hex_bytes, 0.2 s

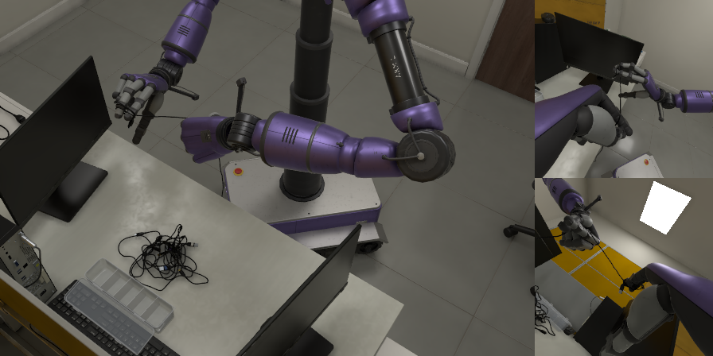R -422 1341 1293, -36 32 -88, 0 -94 -34, 168, tips 26 -18 216, 42 186 217, 11 182 219, -17 70 115, -37 68 105. L -149 1281 1244, 13 67 73, 98 -22 3, 0, tips 13 -86 213, 33 -79 216, 12 -79 110, -18 -75 98, -39 -73 89. Camera 2286, 1 78 63, 100 -2 0

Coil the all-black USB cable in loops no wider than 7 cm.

81566D6E489382A7AB0008008008008008008008048047F38008008008008008007E77E781883A67389DFFF800800800800800800800800800800800800800800800
